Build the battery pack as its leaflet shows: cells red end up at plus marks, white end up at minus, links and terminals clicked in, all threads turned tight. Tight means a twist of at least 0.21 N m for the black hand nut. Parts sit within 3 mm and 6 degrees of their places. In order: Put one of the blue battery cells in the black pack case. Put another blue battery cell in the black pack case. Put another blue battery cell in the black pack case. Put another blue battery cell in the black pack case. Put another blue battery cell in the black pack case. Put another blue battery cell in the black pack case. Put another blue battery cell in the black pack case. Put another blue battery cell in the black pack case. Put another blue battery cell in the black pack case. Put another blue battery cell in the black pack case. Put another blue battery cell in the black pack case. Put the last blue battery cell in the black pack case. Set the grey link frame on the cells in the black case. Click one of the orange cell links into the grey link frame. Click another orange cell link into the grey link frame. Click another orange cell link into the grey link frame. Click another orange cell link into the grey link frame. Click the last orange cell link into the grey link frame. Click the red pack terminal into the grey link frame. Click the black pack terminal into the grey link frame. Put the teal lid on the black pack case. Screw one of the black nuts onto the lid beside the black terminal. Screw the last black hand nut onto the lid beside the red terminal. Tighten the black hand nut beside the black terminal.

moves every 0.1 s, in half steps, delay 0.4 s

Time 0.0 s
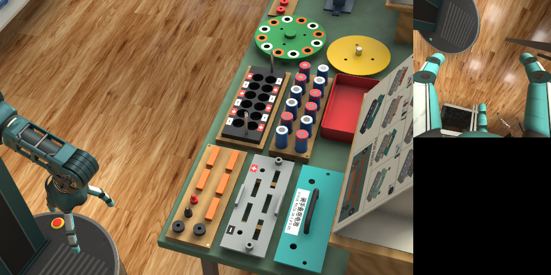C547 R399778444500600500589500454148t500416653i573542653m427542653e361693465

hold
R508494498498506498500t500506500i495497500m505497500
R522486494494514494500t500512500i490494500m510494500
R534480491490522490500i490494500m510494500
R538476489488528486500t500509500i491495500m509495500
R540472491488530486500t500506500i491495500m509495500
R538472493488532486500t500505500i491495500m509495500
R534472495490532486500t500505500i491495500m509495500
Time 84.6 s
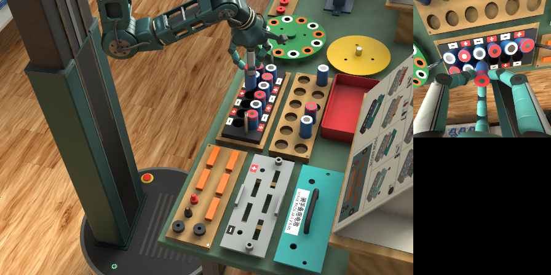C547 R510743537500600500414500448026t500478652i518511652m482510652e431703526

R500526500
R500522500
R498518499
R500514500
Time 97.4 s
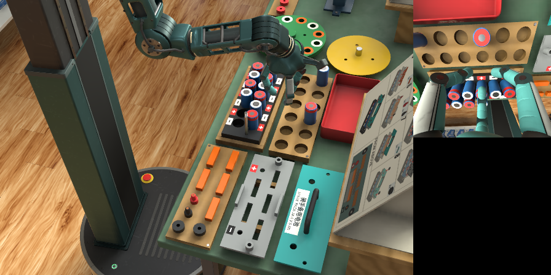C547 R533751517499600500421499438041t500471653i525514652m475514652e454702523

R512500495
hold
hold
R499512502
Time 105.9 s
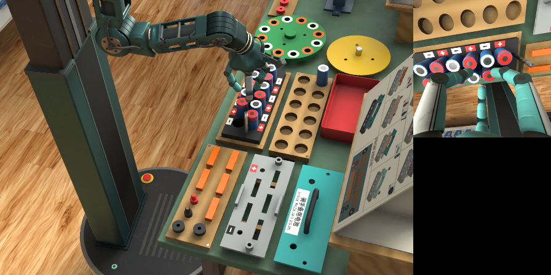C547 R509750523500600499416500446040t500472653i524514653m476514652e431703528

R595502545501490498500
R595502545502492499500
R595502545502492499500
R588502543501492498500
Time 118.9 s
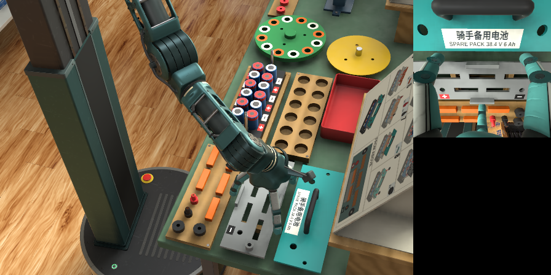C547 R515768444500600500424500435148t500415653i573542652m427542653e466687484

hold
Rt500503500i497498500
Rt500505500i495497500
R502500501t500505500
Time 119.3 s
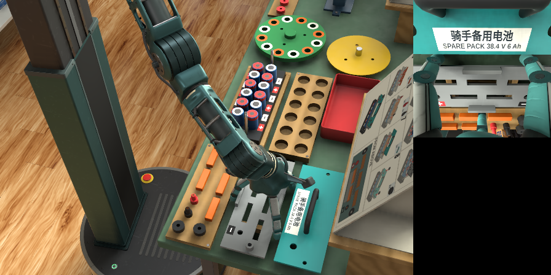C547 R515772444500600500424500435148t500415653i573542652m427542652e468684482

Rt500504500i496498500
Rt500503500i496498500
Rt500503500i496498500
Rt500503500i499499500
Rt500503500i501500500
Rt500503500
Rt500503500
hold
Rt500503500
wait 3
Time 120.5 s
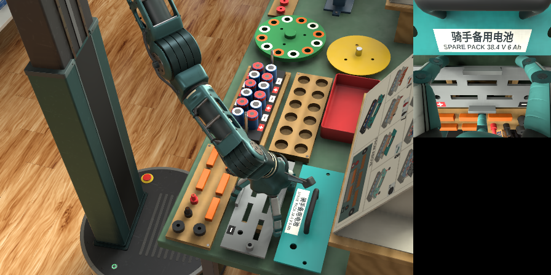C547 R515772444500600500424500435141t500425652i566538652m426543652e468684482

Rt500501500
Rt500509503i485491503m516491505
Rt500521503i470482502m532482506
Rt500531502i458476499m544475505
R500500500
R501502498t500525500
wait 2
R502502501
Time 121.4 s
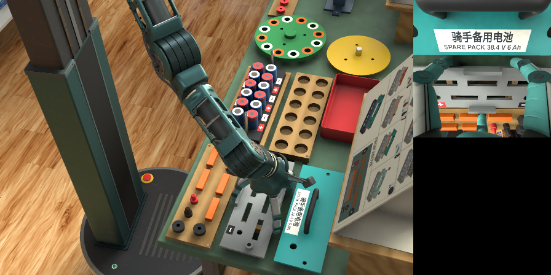C547 R515772444500600500424500435126t500432654i556532654m429541652e468684482

hold
R502502499
hold
hold
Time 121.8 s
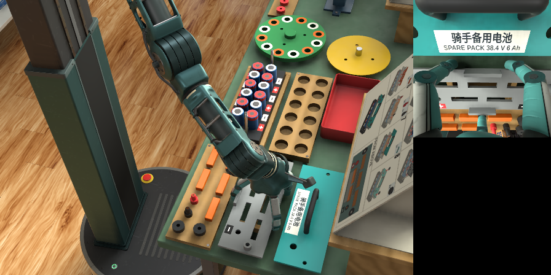C547 R515772444500600500424500435118t500439655i549529655m427542651e469684481

R504502501
hold
hold
R502502499
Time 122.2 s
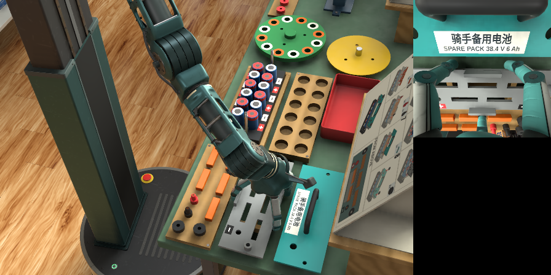C547 R515772444500600500424500435118t500440655i549528655m426543650e469683480

hold
R504500499
hold
hold
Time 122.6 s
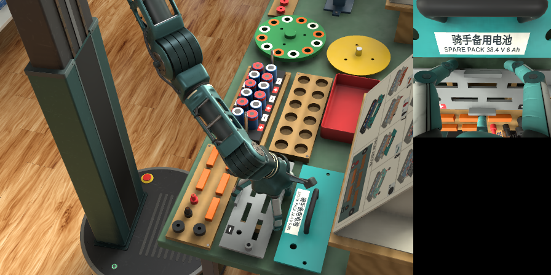C547 R516772444500600500424500435118t500440655i549528655m426543650e469683480

R502498499
R502482499
R501462502
R501446519
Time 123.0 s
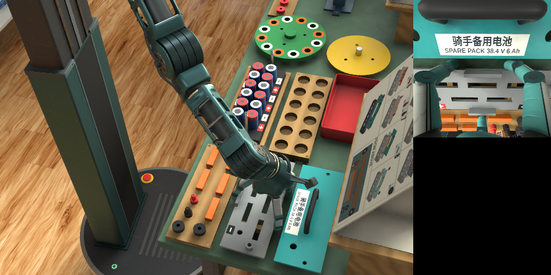C547 R516772444500600500424500435118t500440655i549528655m426543650e470682480

R500436537
R499434554
R501438563
R505442566
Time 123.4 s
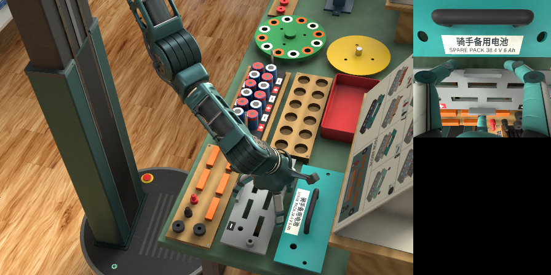C547 R517766444500600500424500435118t500440655i549528655m426543650e468685483

R504444568
R503454571500498500500
R503466578
R504482584
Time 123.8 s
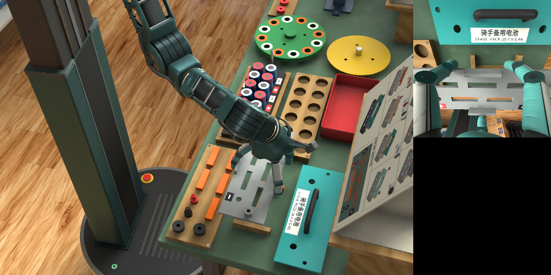C547 R517753456500600500424500435117t500440655i549528655m426543650e463694495

R502494588
R502500588
R502502588502498501500
R502502588
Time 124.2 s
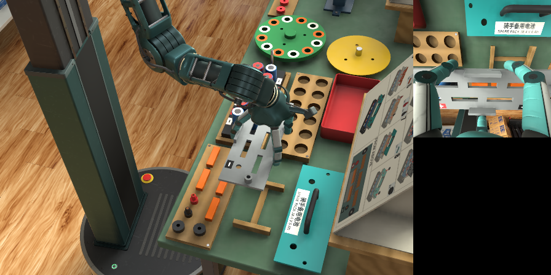C547 R518744472500600499424500435117t500440655i549528655m426543650e459698505

R502500588
R502500588
R502500588
R502500588
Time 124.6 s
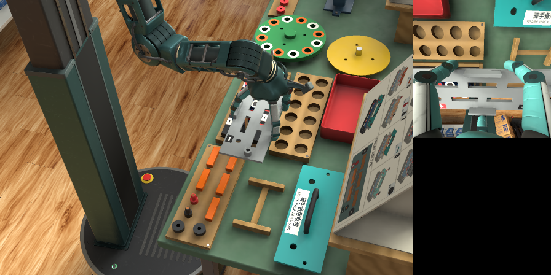C547 R518744494500600499425499434117t500440655i549528655m426543650e451702518

R503500586
R502500582502498499500
R503500571
R501506548
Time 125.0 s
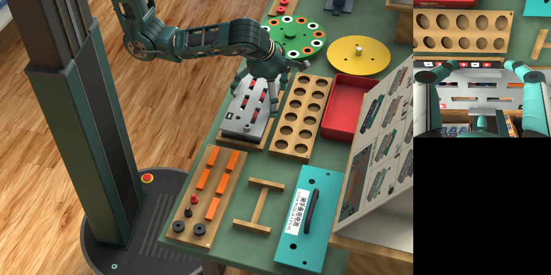C547 R519744511500600499425499434117t500440655i549528655m426543650e447703522

R499510525
R500508508
hold
hold
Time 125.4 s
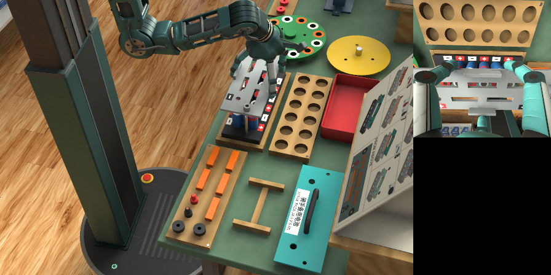C547 R519744527500600500425500434117t500440655i549528655m426543650e443703525

hold
R498500499501502498500
R496502501499504496500
R496504501499502496500
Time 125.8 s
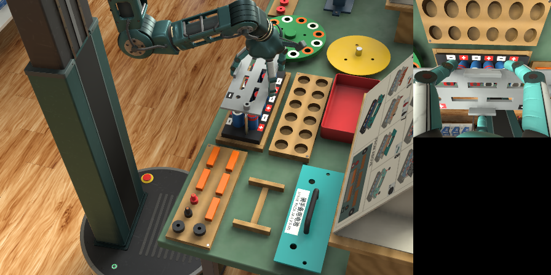C547 R519746529500600500425500434117t500440655i549528655m426543650e442703526

R499504502
R500508500
R500510500
R500512500
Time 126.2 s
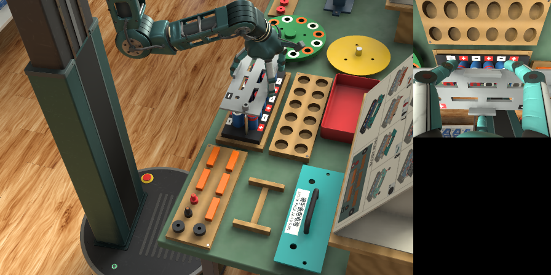C547 R519746529502600500424502435117t500440655i549528655m426543650e441703526

R500512500
R500512500
R500510500
R500512500
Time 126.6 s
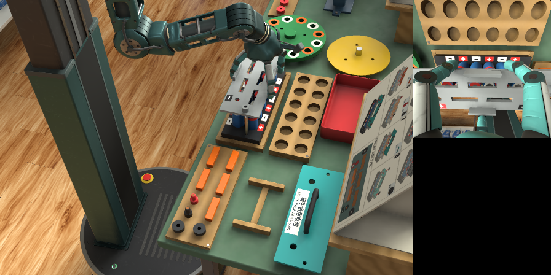C547 R519748529503600500424502435117t500440655i549528655m426543650e439703526

R498516499
R498518499
R500518500
R500516500
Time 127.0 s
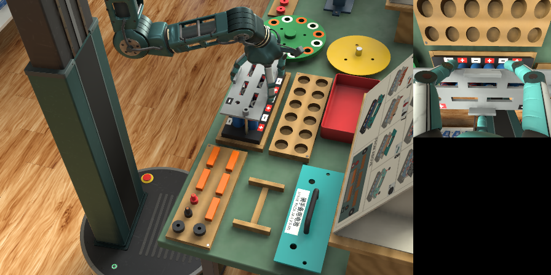C547 R519751529503600500424502435117t500440655i549528655m426543650e439703526

R500514500
R500510500
R500506500
hold
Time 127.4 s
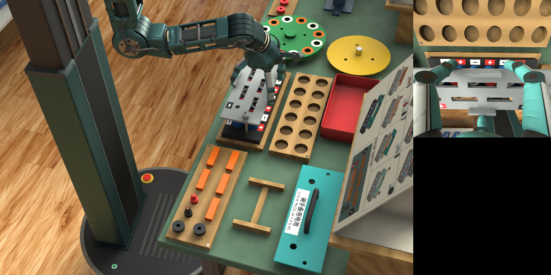C547 R519755529503600500424502435117t500440655i549528655m426543650e439703526

hold
R498500499t500513500i478488498m540477507
R498500501t500498502i496498502m525486508
R496500501t500482500i517510500m507496505
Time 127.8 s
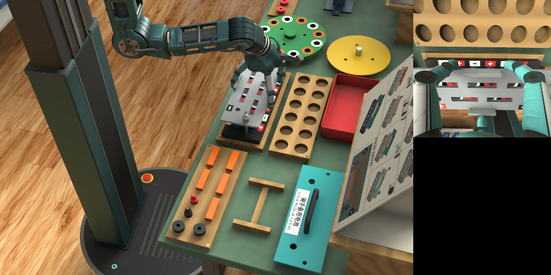C547 R519757529503600500424502435117t500440655i549528655m426543650e438703526

R496500501t500476497i523514497m501499502
R496502501t500476495i525514494
R498502501t500484494i519511493
Rt500496499i506503498
R500500500t500503501i499499501m502499502
R498500501
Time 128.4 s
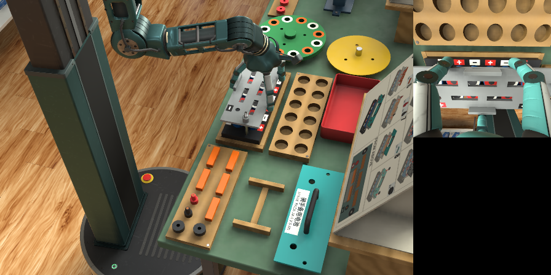C547 R518757529503600500424502435138t500425655i561535656m425543652e438703526

Ri497498501m503498501
Rm503498501
R500498500
R500484500
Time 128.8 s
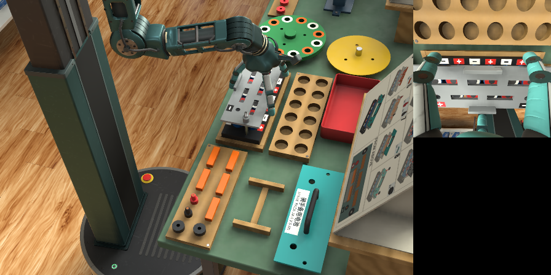C547 R518757530503600500424502435148t500413651i576544651m426543652e437703526

R500466500t500503500i497499500
R501456498t500509500i493496500m499501499
R499454496t500512500i490494500
R494458486t500511500i490494500
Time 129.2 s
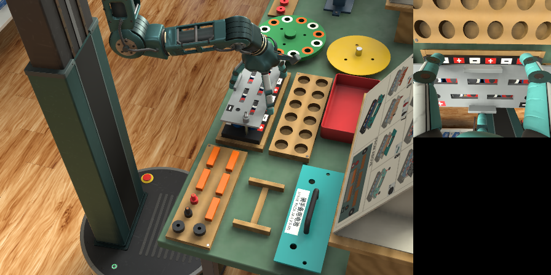C547 R517757530503600500424502435148t500415652i573542653m428542653e437703526

R489466474t500508500i490494500
R485478465t500505500i490494500
R483488458499500502500t500504500i490494500
R481492455t500504500i490494500
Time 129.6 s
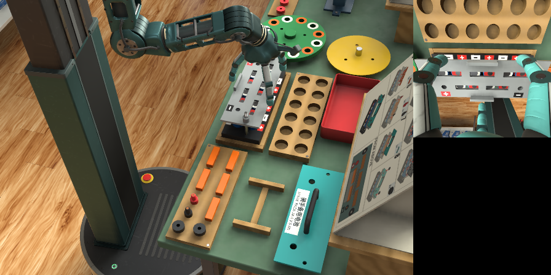C547 R517749529503600500424502435141t500424653i567538653m428542653e438703526

R481492455t500505500i490494500
R481492455499502502500t500505500i490494500
R481492455t500505500i490494500
R483490456499500502500t500505500i490494500
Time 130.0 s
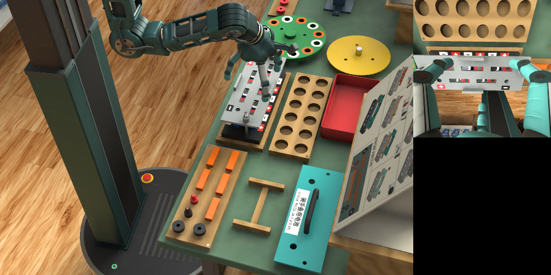C547 R514743522503600500424502435127t500432653i554531653m427542652e437703526

R483492456t500505500i490494500
R481494455t500505500i489494500
R481496455t500505500i489494500
R481498455499500502500t500505500i489494500
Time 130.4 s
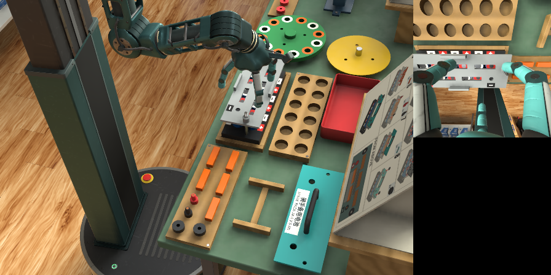C547 R510742512502600500424502435114t500438653i543525653m427542652e437703527

R481500455t500505500i495497500
R483504456t500505500i495497500
R483510456499502502500t500505500
R483516458t500508500
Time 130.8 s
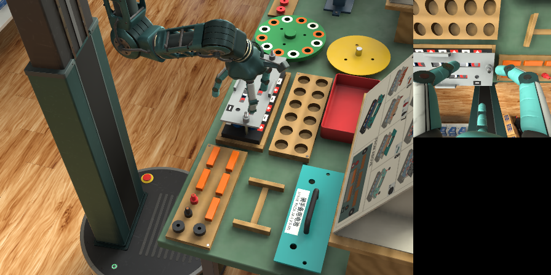C547 R506740503502600500424502435101t500444653i531518653m427542652e439703526

R482520460499500502500t500512500
R484522460t500512500
R484522460t500512500
R484524462t500513500
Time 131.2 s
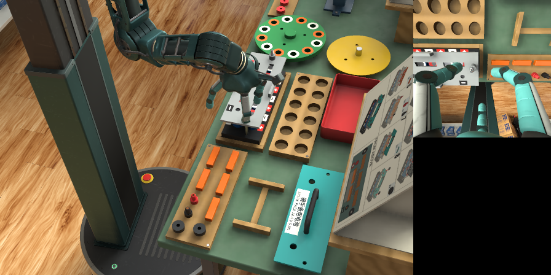C547 R502741493501600500424501435091t500450653i524514653m427542652e441703524

R485528465499500502500t500509497i488493494m516491504
R489534472t500502500i500500499m502499501
R492542483t500502500i502501500m505497499
R496546493m504498498
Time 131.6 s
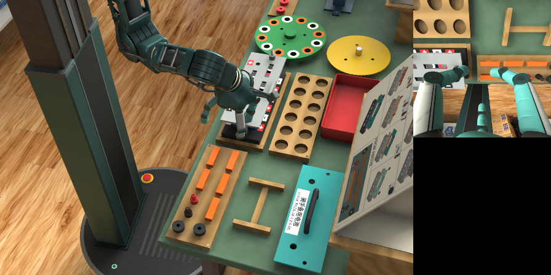C547 R498746484501600501424501435081t500464653i523513653m427542652e442703521

R498548499m507496498
R500544500m509495499
R500538500m509495499
R500522500m510494500
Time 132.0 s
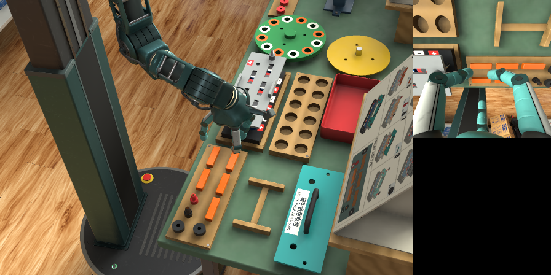C547 R496755478500600501424500435070t500472652i521512651m434538654e443703519

R500508500m511494500
Rm511493500
Rm511494500
Rm511494500
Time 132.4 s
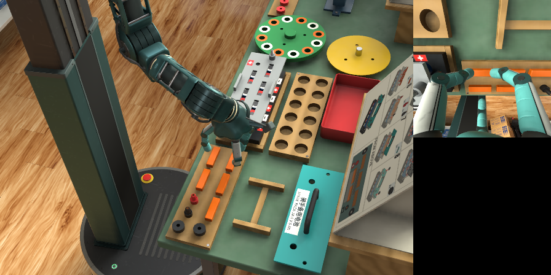C547 R496763478500600501424500435063t500473652i523513652m443533652e443703519

Rm511494500
Rm510494500
R500504500m510494500
R500516500m510494500
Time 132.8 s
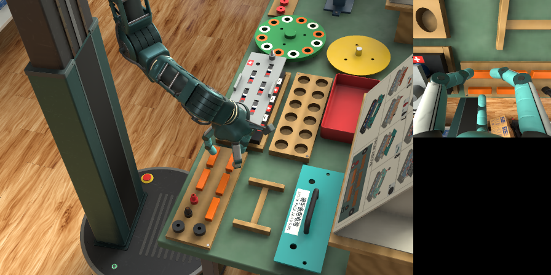C547 R496764478500600500424500435053t500473652i523513652m456526652e443703519

R500526500498500499500t500502500i498499500m505497500
R502530501t500510496i487493495m511494496
R501526502t500499500i501500500m502499500
Rt500497501m503498501
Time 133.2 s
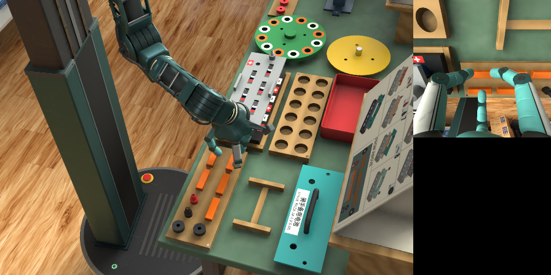C547 R496764478500600500424500435044t500473652i523513652m467519652e443703520

R500504500
Rt500500501i501501502m499500501
Rt500505500i497498501m504498500
Rm509495500
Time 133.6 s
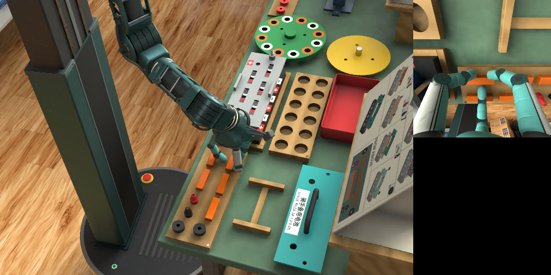C547 R496770478500600500424500435027t500479650i516509650m477513650e443703519

Rt500505500i495497500m506497500
Rt500505500i495497500m504498500
Rt500501500i499499500
R499502502t500503498i495497497m506497497
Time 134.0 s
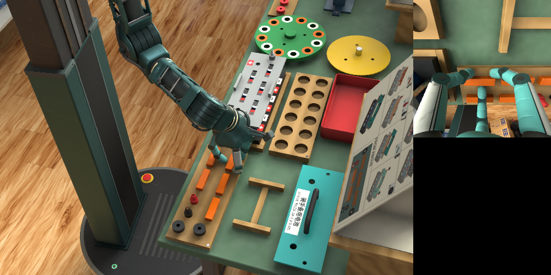C547 R496770478500600499424500435035t500475653i522513653m477514652e443703519

Rt500505497i492495495m511494495
Rt500508496i490494494m512493494
R500486500i491495496
R500466500
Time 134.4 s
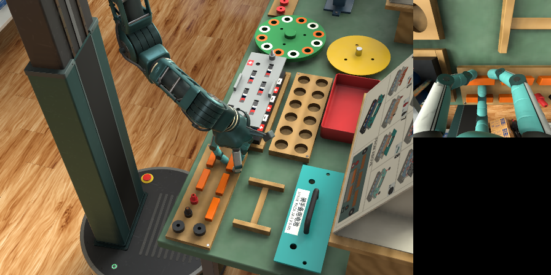C547 R496770478500600499424500435026t500480653i518511653m481511653e443703519

R506440510
R512422524
R515412537
R517410544501502502500
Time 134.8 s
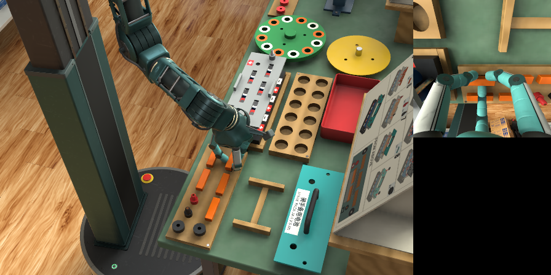C547 R496768478500600499424500435020t500482651i514508650m481511652e443703520

R518420547
R522436548
R524462555
R528488564
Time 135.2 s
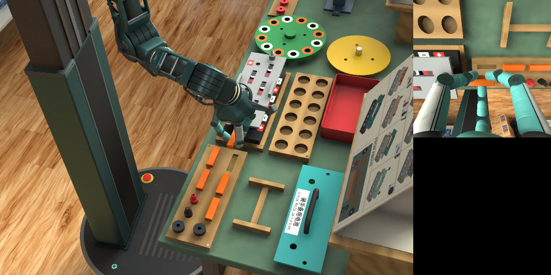C547 R498751484500600499424500435020t500482651i514508650m481511652e442703522

R533504576502500501500
R537510589
R540512594502500501500
R540512594
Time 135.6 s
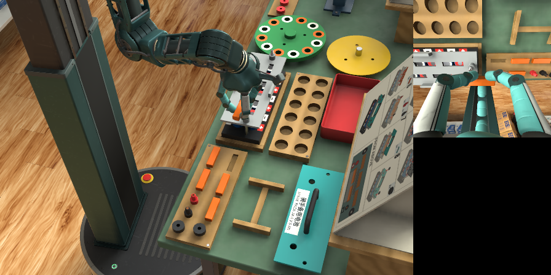C547 R503740495499600499423499436020t500482651i514508650m481511652e442703523

R540512594502500501500
R540512594
R542512595
R541510592502500501500
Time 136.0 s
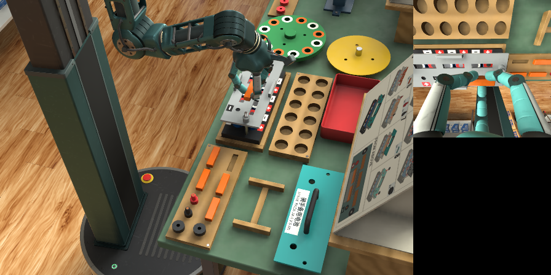C547 R511742515498600500423498436020t500482651i514508650m481511652e440703526

R534512578
R526514557502500499500
R514522533
R505530512
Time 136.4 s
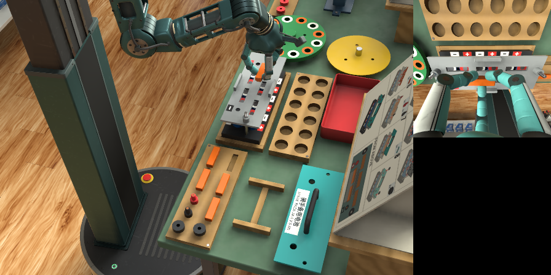C547 R520744535497600500423498436020t500482651i514508650m481511652e443703526

R501524502
hold
hold
R501500496502498501500
